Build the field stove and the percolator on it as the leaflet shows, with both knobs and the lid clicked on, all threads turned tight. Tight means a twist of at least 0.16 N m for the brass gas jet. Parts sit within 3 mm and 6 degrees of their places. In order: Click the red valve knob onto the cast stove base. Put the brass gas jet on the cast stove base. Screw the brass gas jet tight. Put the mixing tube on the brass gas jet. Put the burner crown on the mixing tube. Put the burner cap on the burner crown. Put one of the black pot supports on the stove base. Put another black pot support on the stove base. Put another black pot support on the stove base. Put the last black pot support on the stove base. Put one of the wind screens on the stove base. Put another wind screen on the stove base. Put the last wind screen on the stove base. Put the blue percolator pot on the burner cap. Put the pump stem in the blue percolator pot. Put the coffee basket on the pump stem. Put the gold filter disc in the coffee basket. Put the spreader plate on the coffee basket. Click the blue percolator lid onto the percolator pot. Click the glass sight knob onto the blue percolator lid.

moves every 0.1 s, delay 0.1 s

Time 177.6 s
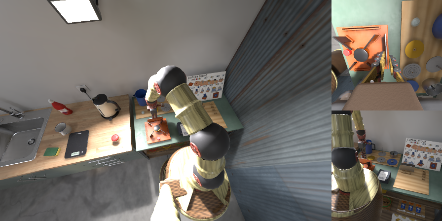C560 R479727367501600500478500598013e510571319

R546488514
R552496515
R554501515
R555505515
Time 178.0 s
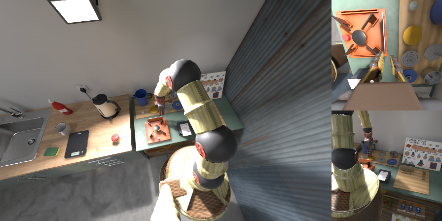C560 R496722373500600499478501598020e521566320

R554506515
R554506515
R555506515501499499500
R555506516
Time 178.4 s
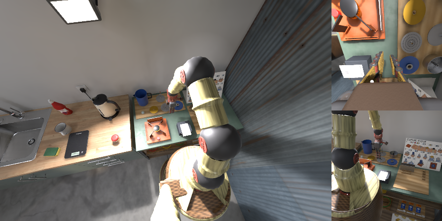C560 R519725380500600499478501598020e533568325

R555506516
R555507515
R554507516
R554506516
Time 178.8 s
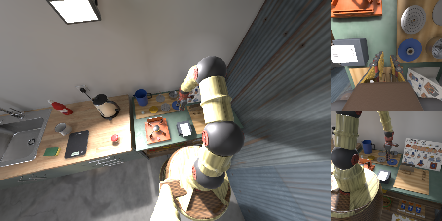C560 R541728387500600499478501597020e545571330

R554506516
R554506515501500500500
R554506515
R551506514
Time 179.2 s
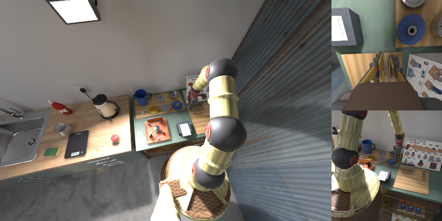C560 R564731394499600499478501597020e558576335

R545505513
R534503510
R522502506
R510500502
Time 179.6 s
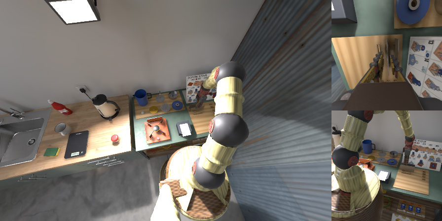C560 R582734400499600500478500597020e569582337

hold
R499498499
hold
hold
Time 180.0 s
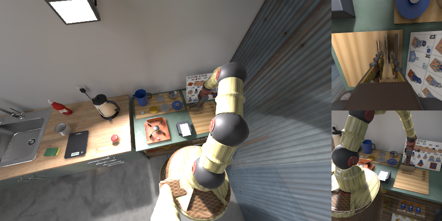C560 R585734401500600500478500597020e570583338

hold
hold
R498498499
hold
R498498498
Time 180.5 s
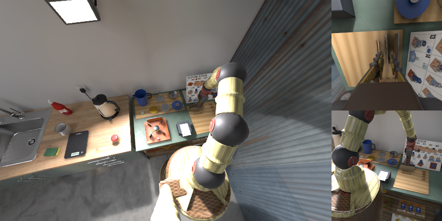C560 R585734401500600500478500597020e570583338

hold
hold
R500508500
R501518500
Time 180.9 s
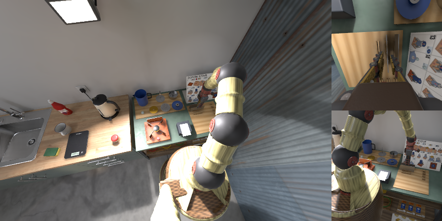C560 R585734401500600500478500597020e570583338

R501526499
R500526499
R499521498
R499513498
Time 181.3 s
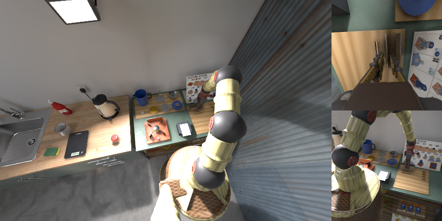C560 R585744402500600500478500597020e571591342

R499505499
R499501498
hold
R500498499500500500480
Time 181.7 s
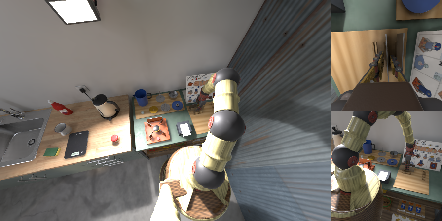C560 R585749401500600500478500597020e572594343

hold
R499498499
hold
hold
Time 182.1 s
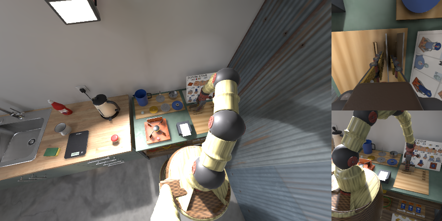C560 R585749401500600500478500597019e572594343

hold
hold
hold
hold
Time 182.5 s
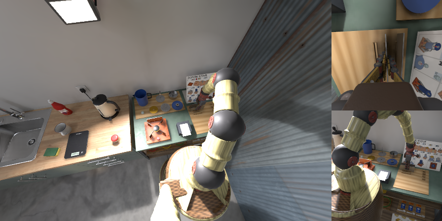C560 R585749401500600500478500597003e572594343

hold
R499496499
R499489499
R499479499
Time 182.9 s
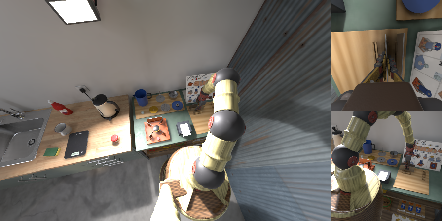C560 R585748401500600500478500597002e572594343

R499468499
R496462498500501500500
R488462493500504500500
R478467488499507500500
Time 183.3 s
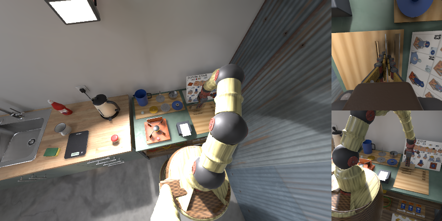C560 R585737401500600500478500598002e570585338

R466474483499511500500
R457481479499515500500
R452487476500517500500
R451489475500517500500
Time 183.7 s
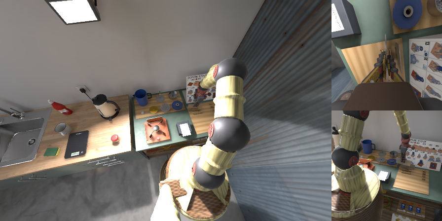C560 R572726395501600500494500600002e562573332

R451490474499517501500
R452490475499517501500
R452490475500517501500
R452491475500518501500
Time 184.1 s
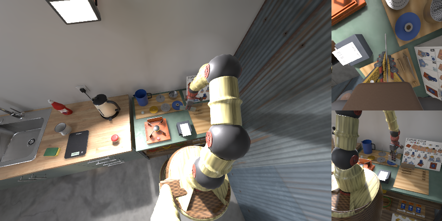C560 R552722384501600500520500598002e551566325

R452491475499518501500
R452490475499517501500
R452490475500517501500
R452490475500517501500
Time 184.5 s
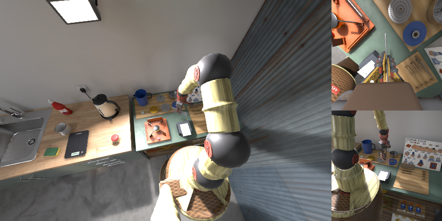C560 R531719373501600500545499590002e540561318

R452491475499517501500
R452491475499517501500
R452490476500518501500
R452490475500518502500
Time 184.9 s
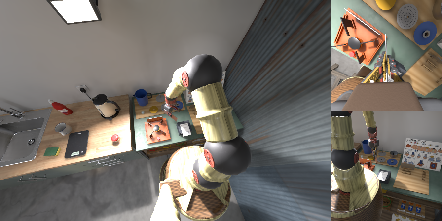C560 R511715363502600500566499575002e529557311

R452490475499517502500
R453491475499517501500
R452491475499517501500
R452491475500517501500
